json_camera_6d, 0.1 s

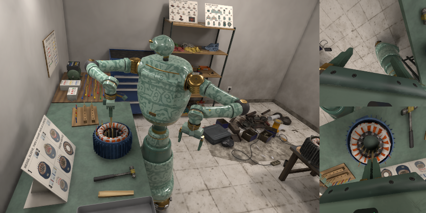R -304 51 1259, -12 86 50, 17 52 -84, 3. L 168 213 1156, -11 86 50, -87 -33 38, 110. Base. Camera 1772, 11 -86 -49
{"right": {"position": [-0.304, 0.051, 1.259], "rotation": [0.978, 0.015, 0.210, 0.172, 0.518, -0.838], "gripper": 0.003}, "left": {"position": [0.168, 0.213, 1.156], "rotation": [-0.489, 0.387, -0.782, -0.865, -0.330, 0.378], "gripper": 0.110}, "base": [0.000, 0.000, 0.000]}

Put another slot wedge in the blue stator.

{"right": {"position": [-0.290, 0.095, 1.250], "rotation": [0.966, -0.019, 0.259, 0.233, 0.503, -0.832], "gripper": 0.001}, "left": {"position": [0.168, 0.213, 1.156], "rotation": [-0.489, 0.387, -0.782, -0.865, -0.332, 0.377], "gripper": 0.110}, "base": [0.000, 0.000, 0.000]}
